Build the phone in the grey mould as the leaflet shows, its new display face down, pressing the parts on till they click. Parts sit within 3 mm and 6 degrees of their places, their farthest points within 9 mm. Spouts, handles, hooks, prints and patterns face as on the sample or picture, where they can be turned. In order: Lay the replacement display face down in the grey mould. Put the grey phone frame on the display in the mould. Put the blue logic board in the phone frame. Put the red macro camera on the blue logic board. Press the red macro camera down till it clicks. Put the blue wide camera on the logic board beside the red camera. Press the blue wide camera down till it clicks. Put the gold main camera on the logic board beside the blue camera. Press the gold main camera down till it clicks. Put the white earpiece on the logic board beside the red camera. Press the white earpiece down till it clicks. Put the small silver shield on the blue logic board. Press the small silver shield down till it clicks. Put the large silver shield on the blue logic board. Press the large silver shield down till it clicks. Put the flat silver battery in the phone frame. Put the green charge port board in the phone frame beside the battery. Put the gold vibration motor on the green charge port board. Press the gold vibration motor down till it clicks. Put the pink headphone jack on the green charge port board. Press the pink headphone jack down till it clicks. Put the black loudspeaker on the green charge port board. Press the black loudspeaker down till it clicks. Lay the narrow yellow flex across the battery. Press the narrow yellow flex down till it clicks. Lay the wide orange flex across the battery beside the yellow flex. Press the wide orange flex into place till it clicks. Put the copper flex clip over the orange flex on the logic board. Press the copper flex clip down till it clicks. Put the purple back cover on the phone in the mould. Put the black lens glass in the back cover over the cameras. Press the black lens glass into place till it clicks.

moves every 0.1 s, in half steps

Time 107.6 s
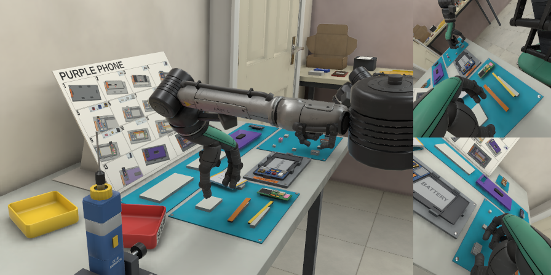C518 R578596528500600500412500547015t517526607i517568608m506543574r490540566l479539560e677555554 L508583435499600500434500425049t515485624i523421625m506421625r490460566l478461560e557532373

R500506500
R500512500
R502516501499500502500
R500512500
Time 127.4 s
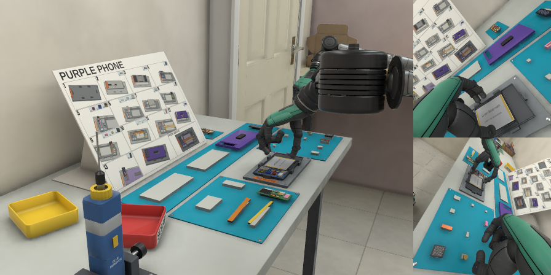C518 R583582570500600501429501430007t517531606i518563608m506543574r490540566l478539560e673545557 L549589503498600500588501453052t515488625i523418626m506423625r490460566l479461559e556527408

Lt500522499i494478498m500533459
Lt501520498i494482497m500522460
Lm500508475
Li498497499m501503491
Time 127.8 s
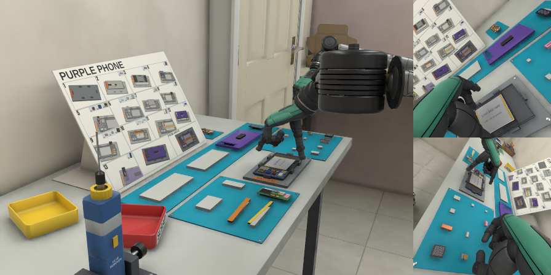C518 R583582570500600501429501430007t517531606i518563608m506543574r490540566l478539560e673545557 L549589503498600500588501453070t515510624i516395624m506456581r490460566l479461559e556527408

Lm501501494
Lt500501500m501500495
L501498498t500495501i500506501
L499496496t500490501i500511501
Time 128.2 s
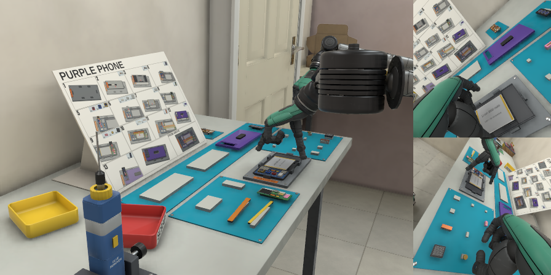C518 R583582570500600501429501430007t517531606i518563608m506543574r490540566l478539560e673545557 L549589503498600500588501453071t515512623i515395624m507456575r490460566l479461559e556527408

L499496491t500487501i500511501
L498496487t500488501i500512496
L495498482i500513487
L494498479i500514483
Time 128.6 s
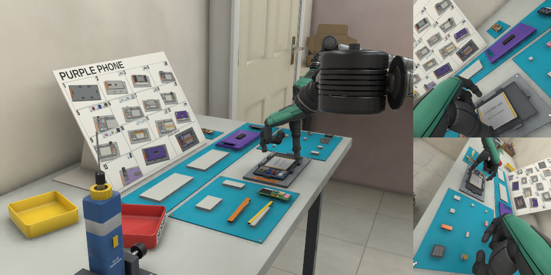C518 R583582570500600501429501430007t517531606i518563608m506543574r490540566l478539560e673545557 L548588501498600500589502453045t516496627i515415621m507456575r490460566l479461559e556527405

L495498475t500500497i501510487
L494498471t499497493i501510494
L494498467501502498500t500492487i502510499
L491500462t500489484i501512500
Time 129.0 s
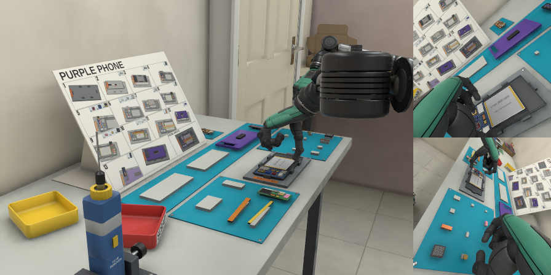C518 R583582570500600501429501430007t517531606i518563608m506543574r490540566l478539560e673545557 L547588495498600500588501453034t516491619i517429608m507456575r490460566l479461559e555527399

L492500460t501490487i501510500
L492500460t501490493i501505500e498492460
L492500460t501491498i500503500
L492502460500502500500t501489499
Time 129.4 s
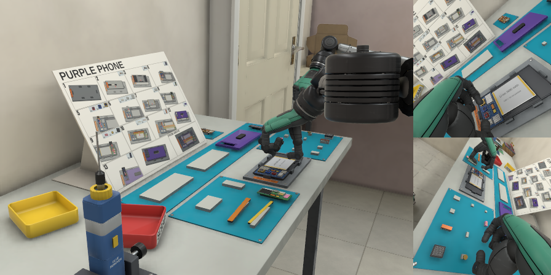C518 R583582570500600501429501430007t517531606i518563608m506543574r490540566l478539560e673545557 L545588487499600500588501453016t517478607i518437608m507456575r490460566l479461559e555526391

L492502460t501491500i500501500
L492502460500502500500t501496499i501504498
L490502459498502499500t501491495i503513493m500500497r500500498l500500498
L490504459t500499500i500499500m499500500r500500501l501500500
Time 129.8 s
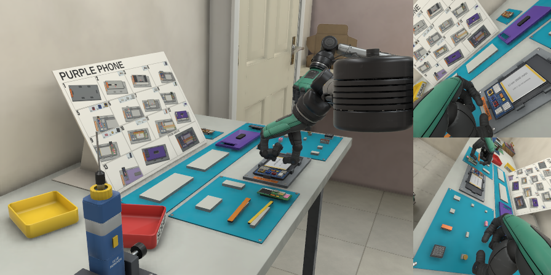C518 R583582570500600501429501430007t517531606i518563608m506543574r490540566l478539560e673545557 L543589479499600500587501451005t518469605i519443606m507456574r490460565l478461559e555526382

L492506460501502498500t500498500i499499501r500500501
L491506462t500501502i498493504m500500501l500500501
L492506464500502500500t500500501e507494463
L494506467500502500500
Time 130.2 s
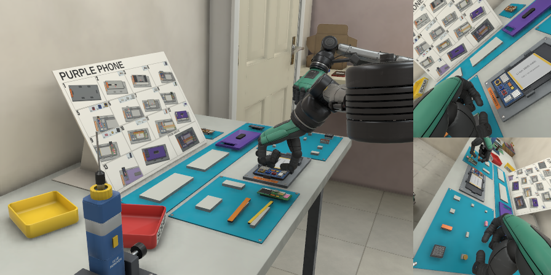C518 R583582570500600501429501430007t517531606i518563608m506543574r490540566l478539560e673545557 L541590471500600501587501450004t518467606i518440608m506456574r490460566l479461559e557526374

L495508469i500499500
L494508473
L495508475500502500500
L494508477
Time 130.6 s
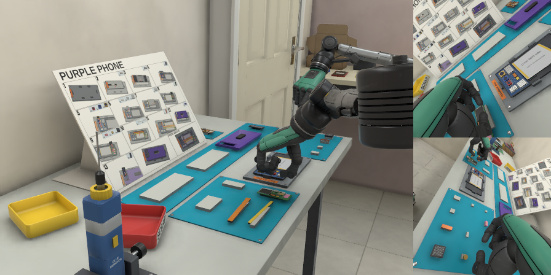C518 R583582570500600501429501430007t517531606i518563608m506543574r490540566l478539560e673545557 L540592466499600501586501449005t518467606i518439608m506456574r490460566l478461559e558526368

L497510482
L498510487
L499510489
L499510491
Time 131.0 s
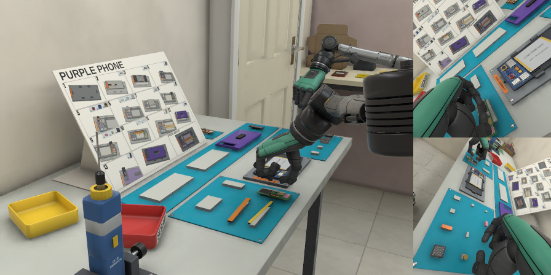C518 R583582570500600501429501430007t517531606i518563608m506543574r490540566l478539560e673545557 L540594463500600501586501449005t518467606i518439608m506456574r490460566l478461559e559527365

L497508495
L499506497500502500500
L500504500
hold
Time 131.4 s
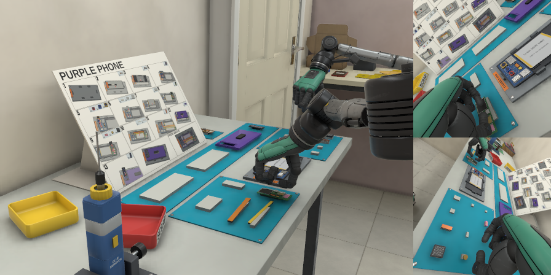C518 R583582570500600501429501430007t517531606i518563608m506543574r490540566l478539560e673545557 L539595462500600500586501448005t518467606i518439608m506456574r490460566l478461559e559528365

hold
hold
L500504500
L500510500
L502514501
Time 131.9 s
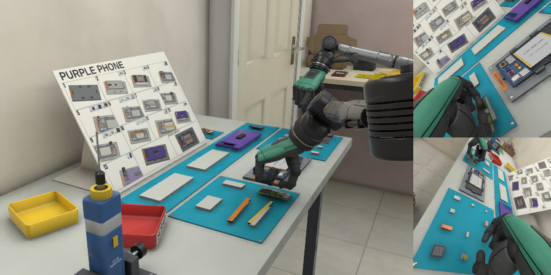C518 R583582570500600501429501430007t517531606i518563608m506543574r490540566l478539560e673545557 L539596462500600500586501448005t518467606i518439608m506456574r490460566l478461559e559528365

L500514500
L500510500
L501506498
hold
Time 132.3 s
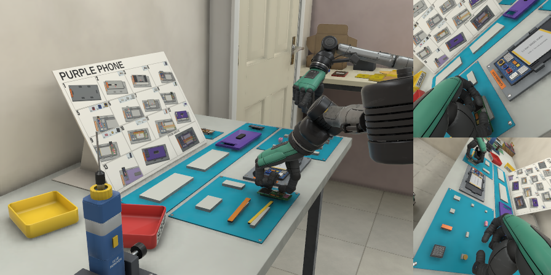C518 R583582570500600501429501430007t517531606i518563608m506543574r490540566l478539560e673545557 L539599462500600500586501448005t518467606i518439608m506456574r490460566l478461559e559529365

L500502500
hold
L500500500t500495500i500505500
hold
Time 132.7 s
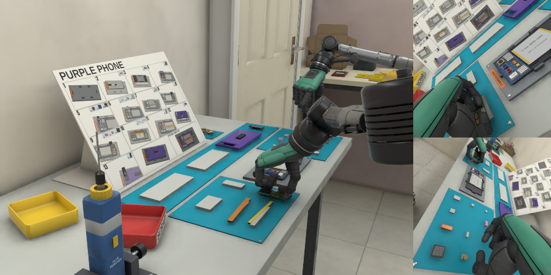C518 R583582570500600501429501430007t517531606i518563608m506543574r490540566l478539560e673545557 L539599462500600500586501448005t518467606i518439608m506456574r490460566l478461559e559529365

hold
Lt500503500i501505500
Lt500503500i500501500
Lt500500498i500503498r500500499
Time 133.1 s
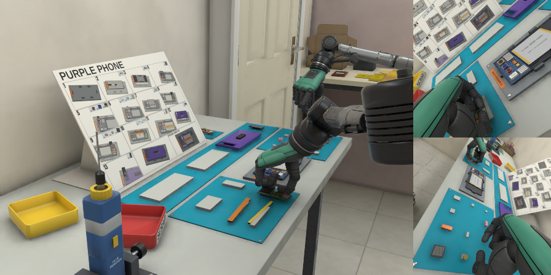C518 R583582570500600501429501430007t517531606i518563608m506543574r490540566l478539560e673545557 L539599462500600501586501448000t518466607i519445608m506457574r490460566l478461559e559529365

Lt501493497i501505497m500500497r500500497l501500497
Lt501492496i502507496
Lm500500497r500500497
Lt501492496m500500497r500500497l501500498
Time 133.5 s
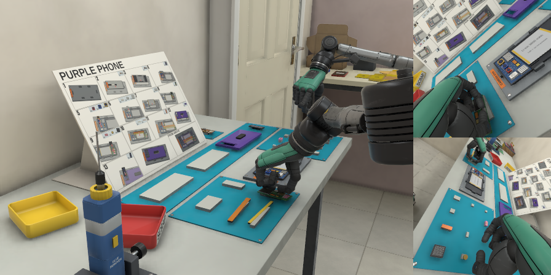C518 R583582570500600501429501430007t517531606i518563608m506543574r490540566l478539560e673545557 L539599462500600500586501448000t518465606i520446607m506456571r490460563l479461557e559529365

Li500507496m500500497r500500497l500500498
Lm500500497r500500497l500500498
Lm500500497r500500497l500500498
hold
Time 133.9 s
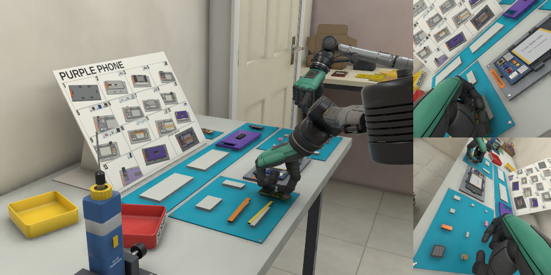C518 R583582570500600501429501430007t517531606i518563608m506543574r490540566l478539560e673545557 L539599462500600500586501448000t518465606i519445608m507456567r490460560l479461554e559529365

Lm500500497r500499497l500499498
hold
L500498500
L500494500m500499498r499499499l500499499
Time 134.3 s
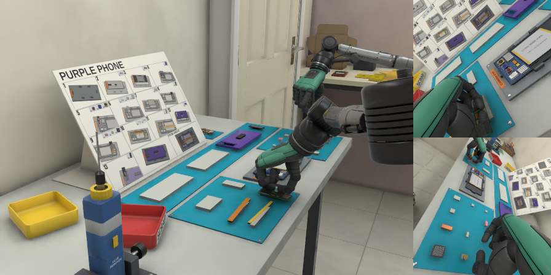C518 R583582570500600501429501430007t517531606i518563608m506543574r490540566l478539560e673545557 L539599462500600500586501448000t518465606i519445608m507456564r491459557l479460552e559529365

L503484509
L508476521
L514472548500498500500t501491496r500498499l500499499e484486545
L521474574e479488575
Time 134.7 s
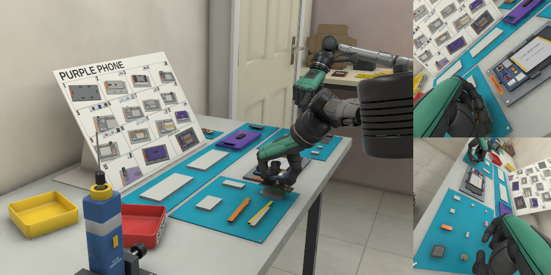C518 R583582570500600501429501430007t517531606i518563608m506543574r490540566l478539560e673545557 L541595466500600501586501449000t518465606i519446608m507455563r490458556l478459551e558528369

L529480595498496499500e477494600
L533486604e485502610
L532492606499496502500e492504613
L533494604499496502500e502504614
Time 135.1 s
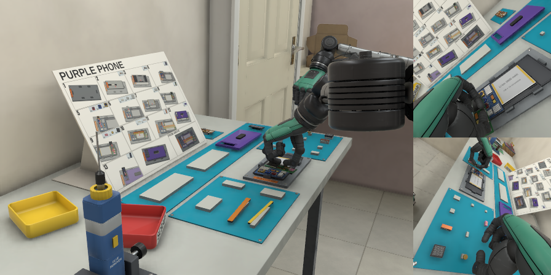C518 R582582570500600501429501430007t517531606i518563608m506543574r490540566l478539560e673545557 L547592486500600500587500451000t518465607i519445608m507455563r490457556l478458551e555527390

L534502601499494502500e510508610
L530502599500494500500e518510604
L527506590e523512593
L524508579501496503500e526512579
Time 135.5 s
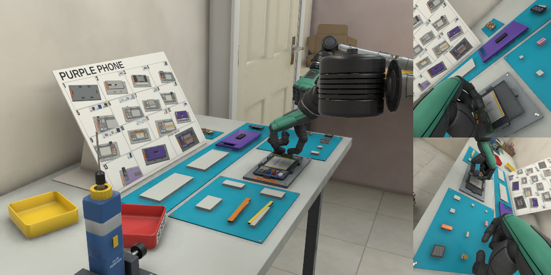C518 R583582570500600501429501430007t517531606i518563608m506543574r490540566l478539560e673545557 L553592506500600499589500454000t518465607i519445608m507455563r490457556l478458551e558529412

L519514560501496503500e524512564
L515516546
L509516530
L505514516
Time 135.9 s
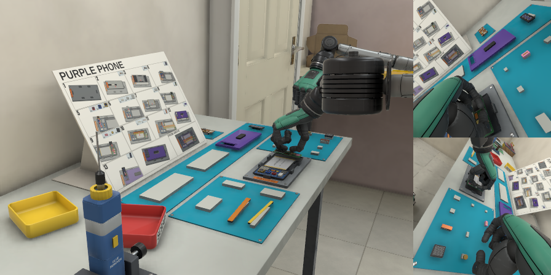C518 R583582570500600501429501430007t517531606i518563608m506543574r490540566l478539560e673545557 L556595517499600499590500455000t518465607i519445608m507455563r490457556l478458551e562532423

L503510505
hold
hold
hold
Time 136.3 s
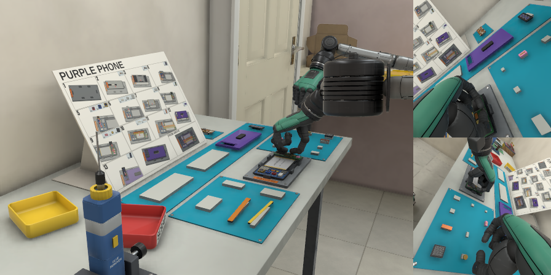C518 R583582570500600501429501430007t517531606i518563608m506543574r490540566l478539560e673545557 L556597517499600499590501455000t518465607i519445608m507455563r490457556l478458551e563533423

L498498499501502498500
L497498501502504494500
L498498499502504494500
L498500499501504496500
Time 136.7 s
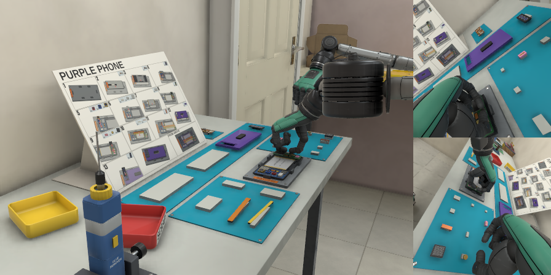C518 R583582570500600501429501430007t517531606i518563608m506543574r490540566l478539560e673545557 L556597517502600500589499453000t518465607i519445608m507455563r490457556l478458551e562533422

hold
hold
hold
L501498498506500494500
L501498498512500489500
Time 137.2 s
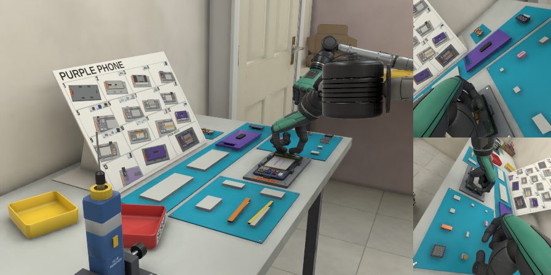C518 R583582570500600501429501430007t517531606i518563608m506543574r490540566l478539560e673545557 L556597518502600500588498453000t518465607i519445608m507455563r490457556l478458551e562533421

L499498497512498489500
L501500498509500492500
hold
hold
